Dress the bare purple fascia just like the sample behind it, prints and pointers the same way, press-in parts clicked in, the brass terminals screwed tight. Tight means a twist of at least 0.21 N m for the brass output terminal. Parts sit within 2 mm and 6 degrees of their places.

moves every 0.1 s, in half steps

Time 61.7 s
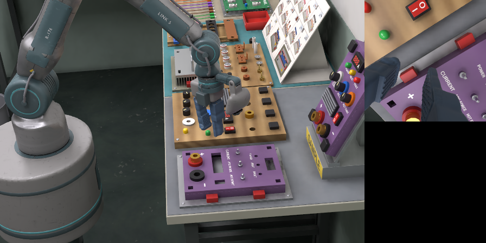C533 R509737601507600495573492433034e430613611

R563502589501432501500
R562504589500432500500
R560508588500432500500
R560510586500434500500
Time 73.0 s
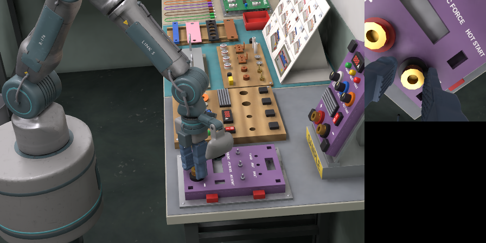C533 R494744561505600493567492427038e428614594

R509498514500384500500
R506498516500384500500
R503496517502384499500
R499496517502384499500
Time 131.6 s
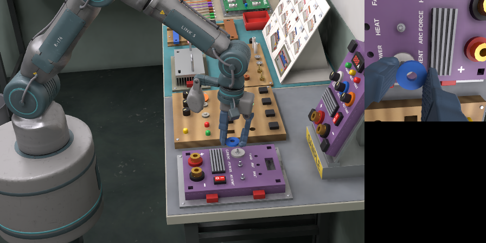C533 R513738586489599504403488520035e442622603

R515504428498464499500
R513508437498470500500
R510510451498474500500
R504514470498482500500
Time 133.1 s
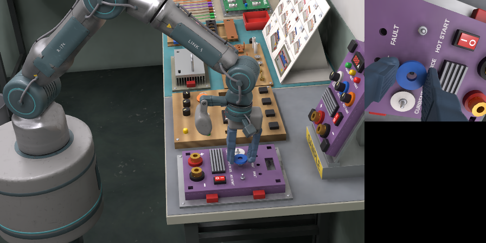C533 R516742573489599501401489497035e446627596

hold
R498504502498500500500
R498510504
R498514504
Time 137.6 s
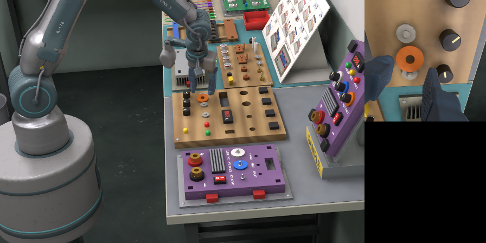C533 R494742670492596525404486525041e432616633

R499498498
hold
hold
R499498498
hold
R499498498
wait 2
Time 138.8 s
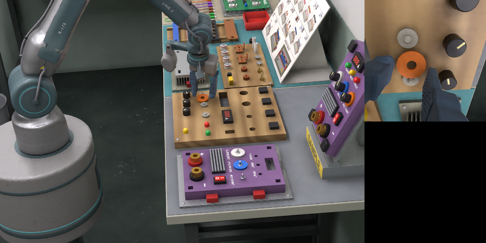C533 R494746670492597525404486524041e434617633

R499518498
R503510497
hold
R500500500500500500503
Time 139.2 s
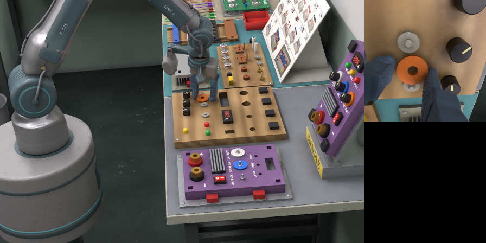C533 R495748670492597525404486524041e436618634

R500500500500500500489
hold
hold
hold
hold
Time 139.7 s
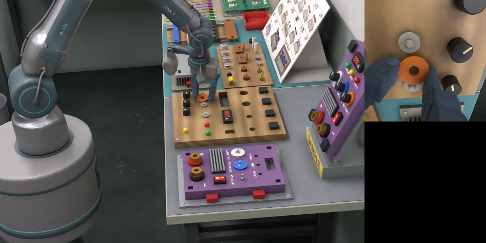C533 R495748670492597525404486524034e436619634

R498500499500500500494
hold
hold
R498488499
R498476494
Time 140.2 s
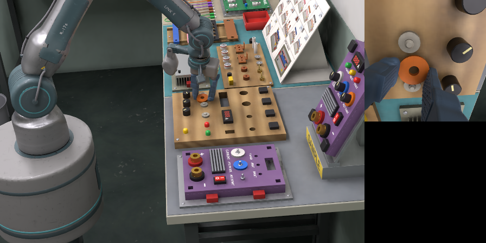C533 R495748670492597525404486524034e436618634

R504468472
R509470445498500501500
R515474416494498502500
R519478399492498502500
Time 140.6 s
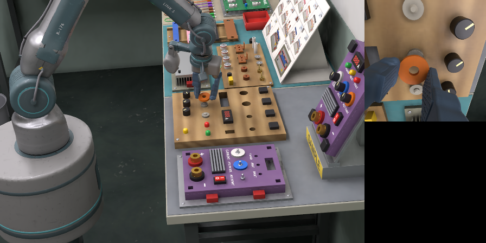C533 R497742660491597523404486524034e434616628

R521480390492498502500
R520484386492498502500
R520486386492498502500
R521488387492500502500
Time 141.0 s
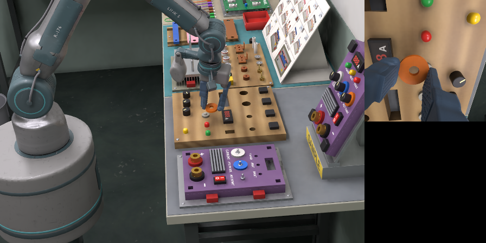C533 R502739637490598519404485523034e435616619

R521490387490500501500
R521492387490498501500
R519492387492498502500
R520494387492498502500
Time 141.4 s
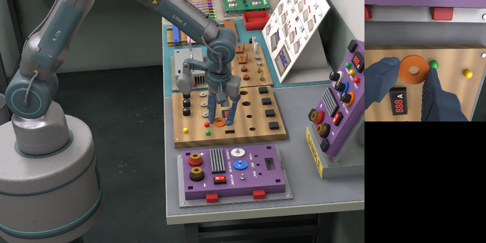C533 R507737613488598515404485523034e438618611

R522494387490498503500
R523496389490498501500
R521498389492500500500
R519500388492500502500
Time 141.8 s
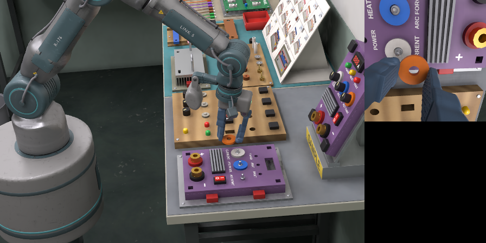C533 R511737590487599510404485523034e442622602

R519502388492498502500
R520504394492498502500
R516506409492498500500
R513510427492498500500
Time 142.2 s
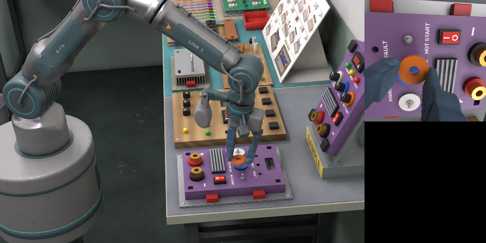C533 R516738568485599506404484523034e447628592

R508514455
R503516479
R501508494
hold
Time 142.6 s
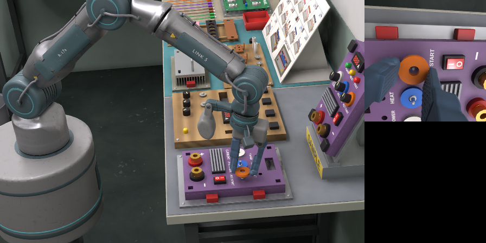C533 R517741561485599504404485522034e449631589

R498498500
hold
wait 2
R497496503
R497496505
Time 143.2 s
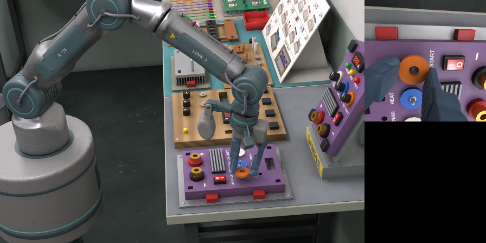C533 R517741561485599503404485522034e449631589

hold
hold
hold
R499504502
R499512502
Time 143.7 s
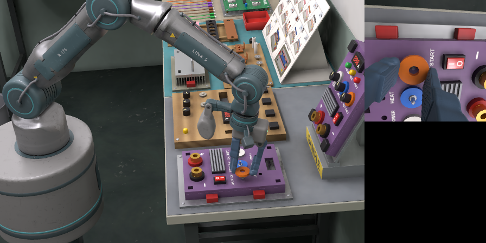C533 R517742562485599503404485522034e449631590

R499516502
R499512502
R496510501
R496508501
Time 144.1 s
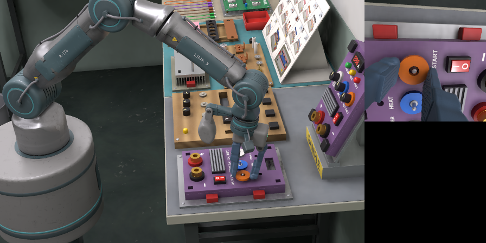C533 R517745562485599503404485522034e450633589

R498504500
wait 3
R498498500
R498500500500500500510
R496500501500500500508
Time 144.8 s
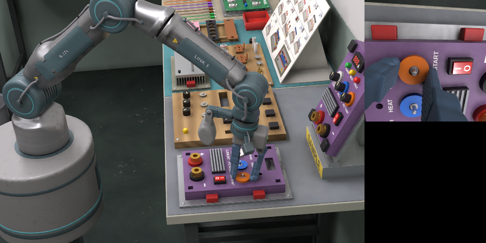C533 R517746562485599503404485522034e451633589

hold
hold
hold
hold
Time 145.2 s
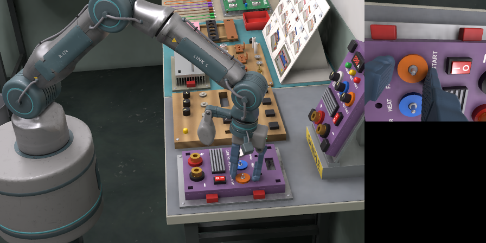C533 R517746562486599504404485522041e450633589

R499490502
R495478505
R489466523500498502500
R480462546501494504479
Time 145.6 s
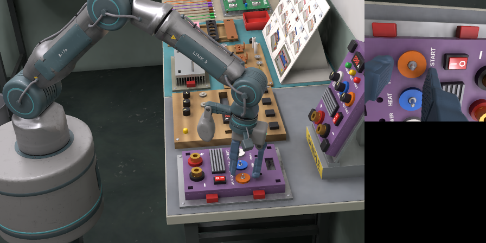C533 R517744563485599504404485522042e449631590

R472468574500490508500
R467476591500488508500
R463484603502486510500
R461488604504486510500
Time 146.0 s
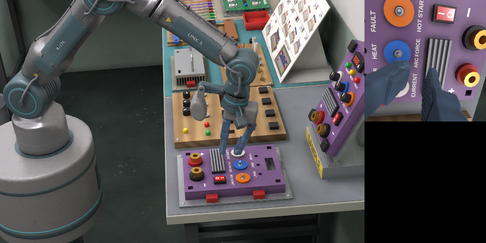C533 R510738581480598502403480514021e445625600

R461494607502486512500
R462500605501486512500
R464506604501486510500
R464512599503486510500
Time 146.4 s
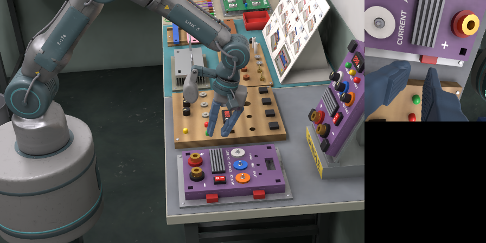C533 R503738603472596500404472504021e443622610

R469518585502488508500
R477524566502492506500
R484524538502496504500
R492520516
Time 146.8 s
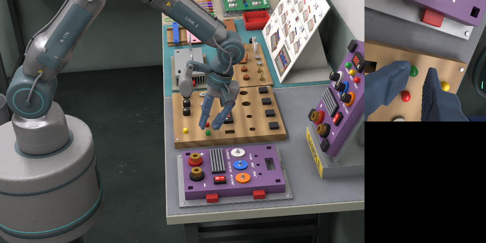C533 R498743616468595499405468497021e444623617

R496512504
hold
hold
hold
R498504502
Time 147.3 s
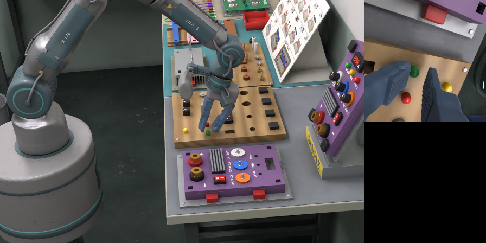C533 R498745617467595499406467497021e445623617

R498512504
R498520504
R498520502
R500516500
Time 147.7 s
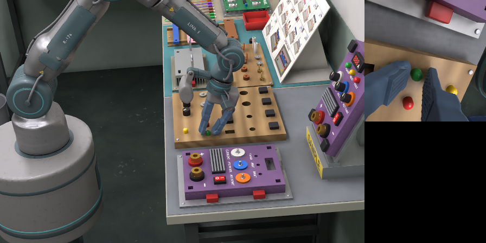C533 R498748617467595499406467497021e447625617

R502510500
hold
R498506500500500500488
hold
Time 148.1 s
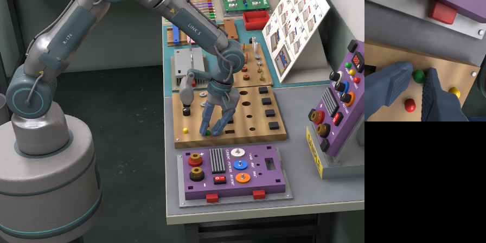C533 R498749617468595499405468497019e448625617

hold
hold
hold
hold
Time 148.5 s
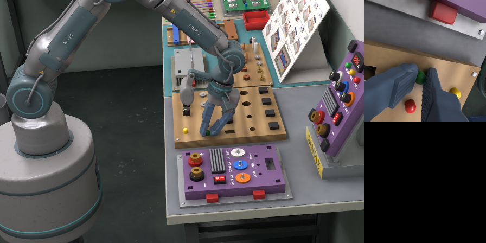C533 R498749617468595499405468497012e448625617

R498504500498500500509
hold
R498504500500500500500
hold
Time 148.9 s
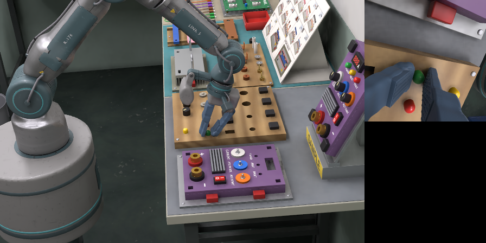C533 R498749617467594499406467497016e448626617

R500504500
hold
R500500500
R498490500
R496476500
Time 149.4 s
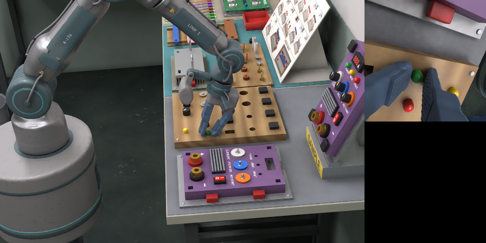C533 R498749617467595499406467497019e447625617

R496464500
R494466500
hold
hold
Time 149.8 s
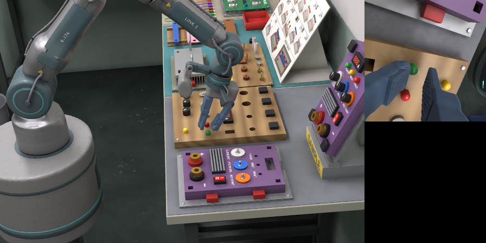C533 R497743617468595499405468497021e444623617

hold
hold
R498506500
R500516500
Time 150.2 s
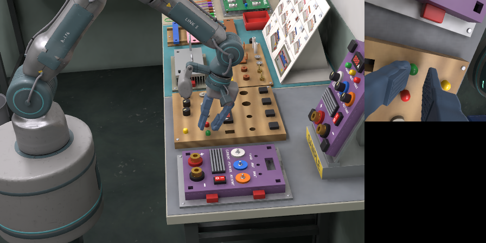C533 R497744617468595499405468497021e445623617

R500524502
R500526502
R500520502
R502512500
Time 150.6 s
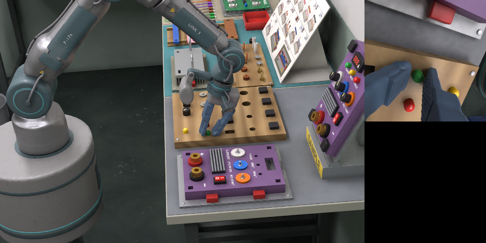C533 R498749617468595499405468497020e448625617

hold
R498506500500500500488
hold
hold
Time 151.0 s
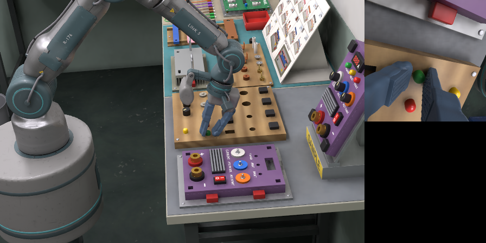C533 R498749617468595499405468497018e448625617

R496506500
hold
hold
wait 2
R496492500
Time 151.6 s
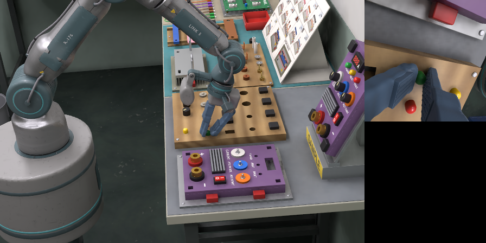C533 R498749617468595499405468497012e448626617

R498478498
R510462486
R527454471
R547460449
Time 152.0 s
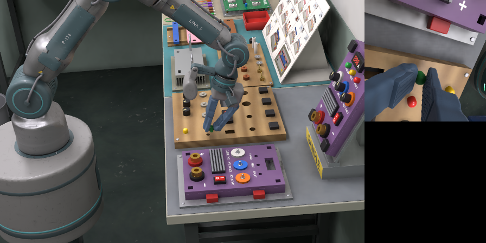C533 R501743614468595499405468497012e446624615

R562468432
R570478422
R572486418
R570494420498500500500
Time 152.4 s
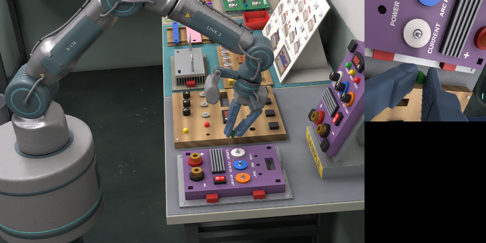C533 R517739597467594500406467497012e454632608

R568500424
R560508435
R545514449
R527518469
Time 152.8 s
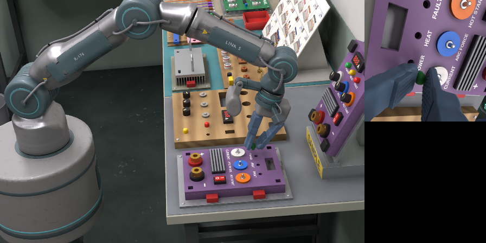C533 R529741584467594500406467497012e463644601

R510518486
R502512498
hold
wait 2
R496500502
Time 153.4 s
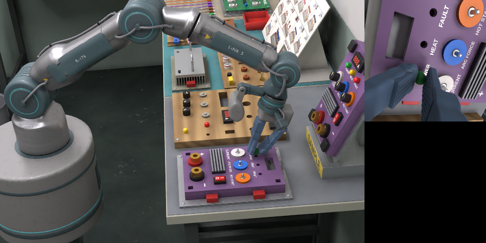C533 R530743583467595499406467497012e464646600

R496504504
R496508504
R496510502
hold
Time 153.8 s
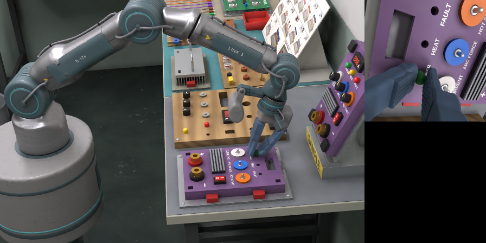C533 R530745583468595499405468497012e465647600

hold
R496506502
hold
R496506500
R496506498
R498506498
R500504500
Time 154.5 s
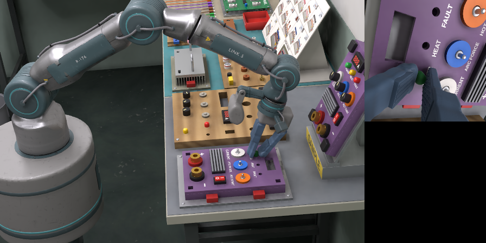C533 R530746583467594499406467497012e465647600

R500498504
R498496506
R496496506
R494496504
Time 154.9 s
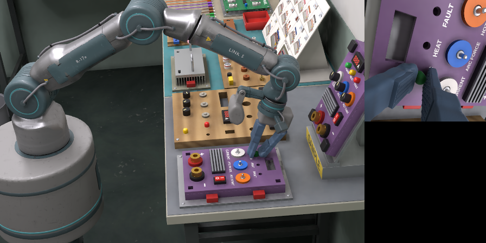C533 R530746583468595499405468497012e465647600

hold
R496496502
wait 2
R498498502
R498500502500500500510
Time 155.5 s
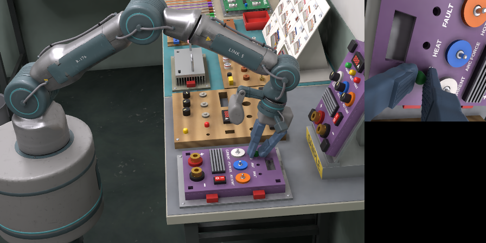C533 R530746583468595499405468497012e465647600

R498500502500500500504
hold
hold
R498498502500500498491
